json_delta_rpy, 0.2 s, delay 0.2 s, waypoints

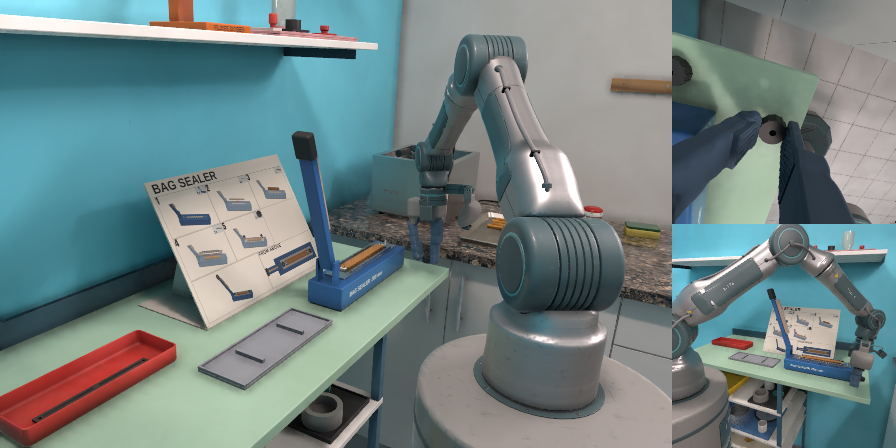R 637 35 40, -14 -5 -99, -52 -84 12, 24. Base. Camera -635 306 514, 96 -2 -30, -1 -100 4

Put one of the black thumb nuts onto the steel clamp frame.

{"arm": {"position": {"x": -9.9, "y": 10.1, "z": 70.0}, "rotation": {"roll": 0.1, "pitch": -0.7, "yaw": 0.4}, "grip": 0.21}, "base": {"forward": -0.3, "left": 0.5, "turn_left": 0.0}}
